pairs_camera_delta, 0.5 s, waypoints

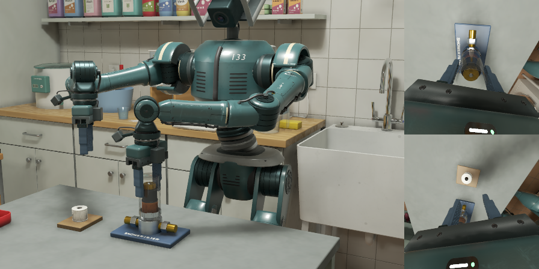R -317 38 1423, 1 99 13, 1 -13 99, 50. L -138 141 1332, 0 98 20, 57 -16 80, 56. Base. Camera 528, 0 -98 -20

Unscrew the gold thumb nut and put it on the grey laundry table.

R: position x=+0 y=-1 z=+0 rotation rx=+0.0 ry=+0.0 rz=+0.0 | L: position x=+1 y=-4 z=-1 rotation rx=+0.1 ry=-11.9 rz=-2.4 grip=-10 | base forward=+0 left=+0 turn_left=+0.0
